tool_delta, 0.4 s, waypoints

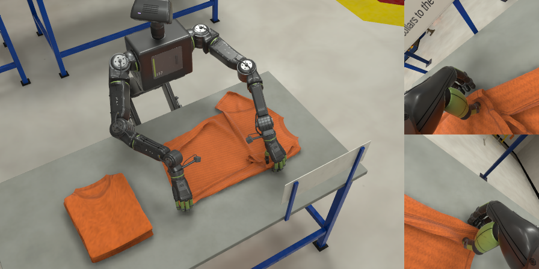R -88 1705 1038, 1 100 0, 35 0 -94, 34, tips 15 22 124, 21 70 125, 4 72 125, -13 69 122, -28 71 109. L 299 1695 1229, -4 100 6, -57 -7 82, 33, tips 15 -24 124, 21 -71 125, 4 -72 125, -13 -69 122, -28 -71 109. Base. Camera 1721, -1 77 64, 100 1 0

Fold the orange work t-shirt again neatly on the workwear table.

R499500504500500500472t502519496i500489498m500494499r500496500l500496500 L501501500500500500492t500492499i500504500m501502500r500503500l500503500 B500500500
